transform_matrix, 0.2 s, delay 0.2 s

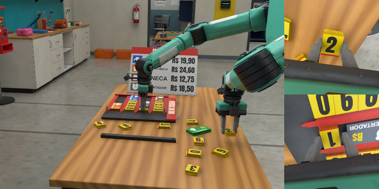R 699 -210 899, 1 -1 -100, -8 -100 1, 45. L 348 115 912, 0 0 -100, -100 -10 0, 39. Base. Camera 683 1307 1403, 1 -96 -28, -100 -2 1
right matrix: 0.996 -0.084 0.007 0.699 -0.084 -0.996 -0.006 -0.210 0.007 0.005 -1.000 0.899; gripper: 0.045
left matrix: 0.099 -0.995 0.002 0.348 -0.995 -0.099 0.001 0.115 0.000 -0.002 -1.000 0.912; gripper: 0.039
base: 0.000 0.000 0.000

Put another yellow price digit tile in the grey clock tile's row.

right matrix: 0.998 -0.059 0.000 0.676 -0.059 -0.998 -0.009 -0.222 0.000 0.009 -1.000 0.939; gripper: 0.051
left matrix: -0.271 -0.962 0.000 0.432 -0.962 0.271 -0.001 0.107 0.001 0.000 -1.000 0.940; gripper: 0.029
